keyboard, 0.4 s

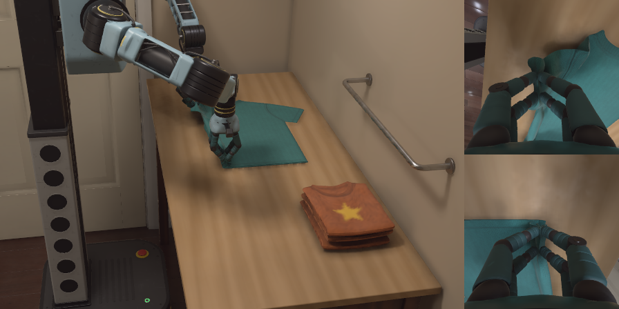R 4 915 1523, 0 100 0, -98 0 -19, 0, tips 19 -10 130, 19 6 131, -19 3 130, -19 -13 130. L -101 877 1799, 0 100 0, 85 0 53, 0, tips 18 2 130, 19 -13 130, -19 -11 130, -19 4 130. Base. Camera 1732, 2 52 86, 100 -3 0

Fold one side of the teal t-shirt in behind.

R> a9 f2 s1 L> a26 f14 s6 q5
